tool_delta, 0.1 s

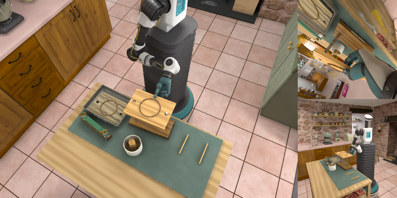R -13 959 599, -40 -23 -89, -7 97 -22, 6, tips 15 36 123, 24 57 124, 7 58 124, -10 43 56, -22 42 51. Base. Camera 1167, -4 85 53, 100 5 0

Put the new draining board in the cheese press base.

R500503499500500502494t505533481i497487495m499487495r500500500l500500500
